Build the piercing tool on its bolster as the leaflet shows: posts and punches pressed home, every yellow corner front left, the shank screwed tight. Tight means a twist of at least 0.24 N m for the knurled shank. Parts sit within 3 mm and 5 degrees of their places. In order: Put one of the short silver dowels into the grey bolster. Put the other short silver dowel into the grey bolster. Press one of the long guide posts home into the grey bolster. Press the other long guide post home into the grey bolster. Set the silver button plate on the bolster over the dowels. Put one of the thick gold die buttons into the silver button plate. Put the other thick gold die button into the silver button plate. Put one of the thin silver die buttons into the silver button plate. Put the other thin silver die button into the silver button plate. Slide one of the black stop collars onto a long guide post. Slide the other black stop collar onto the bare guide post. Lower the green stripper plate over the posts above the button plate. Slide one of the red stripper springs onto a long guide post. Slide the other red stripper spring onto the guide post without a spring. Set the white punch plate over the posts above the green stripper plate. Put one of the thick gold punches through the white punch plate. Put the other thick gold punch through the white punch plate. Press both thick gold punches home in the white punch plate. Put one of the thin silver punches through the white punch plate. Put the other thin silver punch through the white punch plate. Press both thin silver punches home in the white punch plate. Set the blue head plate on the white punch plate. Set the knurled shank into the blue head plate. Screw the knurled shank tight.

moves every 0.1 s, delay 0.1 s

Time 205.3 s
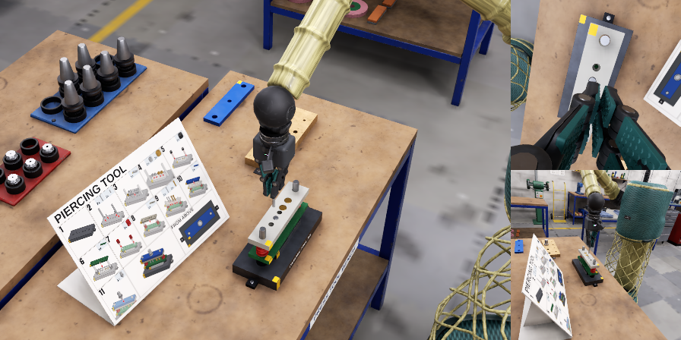C543 R509794547501600501412500547005e573678633

R497514488
R499512496
R500507500
hold
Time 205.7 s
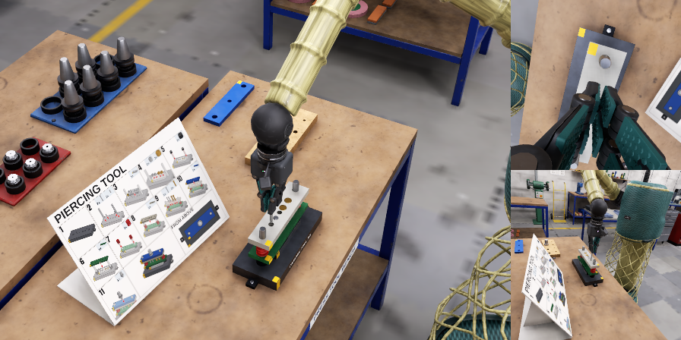C543 R508800543500600500412500547005e570682626

R500500500
hold
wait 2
R500501500
R500502500
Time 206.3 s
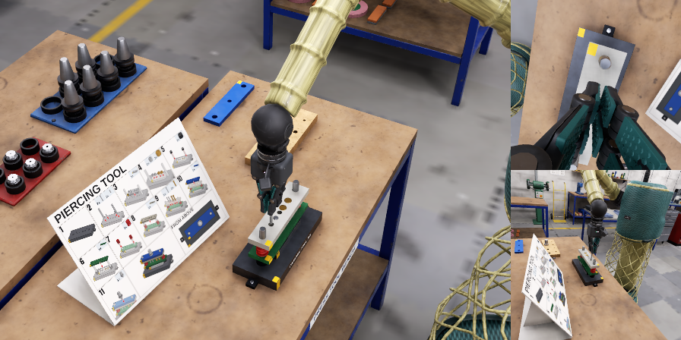C543 R508800543500600500412500547005e570682626

R500503500
R500504500
R500505500
R500505500
